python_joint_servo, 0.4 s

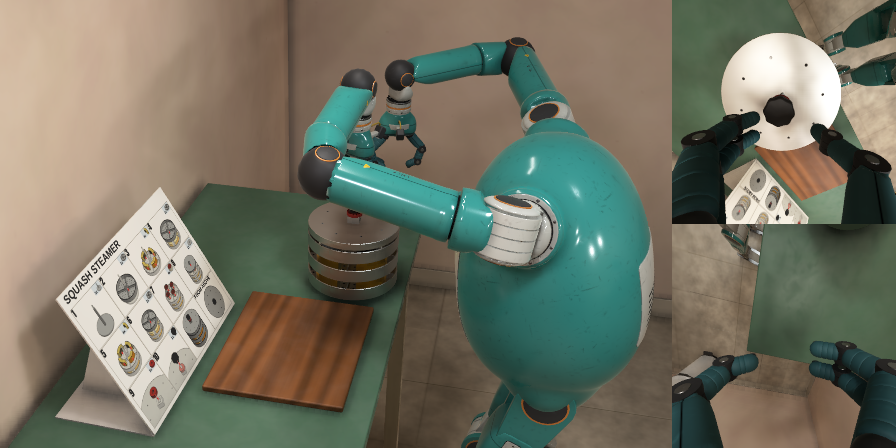R joints 78 89 -64 115 99 -86 20, 397 -335 154, 0 0 -100, 90 43 0, 50, tips 0 -34 131, 12 33 132, -12 33 132. L joints 104 32 -65 95 -81 99 -120, 395 -33 232, 1 -1 -100, -89 46 -2, 56, tips 0 38 146, 12 -34 147, -12 -35 147. Torso joints 481. Base. Camera -160 1551 1097, 31 -82 -49, -93 -36 2
right.servo_j([1.357, 1.548, -1.123, 2.014, 1.728, -1.502, 0.346])
right.gripper.move(0.050)
right.move_thumb(0.000, -0.034, 0.131)
right.move_index(0.012, 0.033, 0.132)
right.move_middle(-0.012, 0.033, 0.132)
left.servo_j([1.822, 0.550, -1.130, 1.661, -1.407, 1.720, -2.103])
left.gripper.move(0.056)
left.move_thumb(0.000, 0.038, 0.146)
left.move_index(0.012, -0.034, 0.147)
left.move_middle(-0.012, -0.035, 0.147)
torso.move(0.481)
base.move(0.000, 0.000, 0.000)

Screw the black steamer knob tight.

right.servo_j([1.356, 1.548, -1.124, 2.014, 1.727, -1.501, 0.345])
right.move_index(0.012, 0.033, 0.131)
left.servo_j([1.775, 0.814, -1.070, 1.892, -1.315, 1.756, -2.122])
left.gripper.move(0.079)
left.move_thumb(0.000, 0.049, 0.146)
left.move_index(0.012, -0.047, 0.146)
left.move_middle(-0.012, -0.048, 0.146)
